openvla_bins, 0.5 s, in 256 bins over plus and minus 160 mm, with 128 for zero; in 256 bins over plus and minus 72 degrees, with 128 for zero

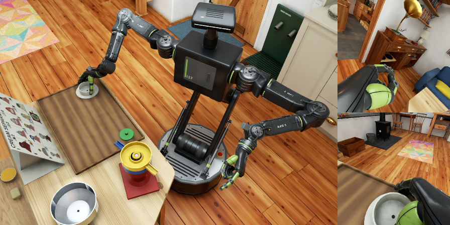R -485 -146 1626, -40 81 43, -68 -57 45, 96, tips 15 -12 123, 21 105 124, 4 106 124, -12 107 121, -28 102 104. L 181 231 1052, -89 43 16, -24 -74 62, 0, tips 32 -78 94, 29 -110 121, 6 -40 64, -10 -37 59, -22 -38 54. Base. Camera 1965, 3 -65 -76

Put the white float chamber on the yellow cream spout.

128 129 129 128 128 128 255 128 125 127 128 123 129 128 122 129 128 120 128 128 125 129 128 128 128 128 128 128 0 128 128 128 128 128 128 128 128 128 128 128 128 128 128 128 128 128 128
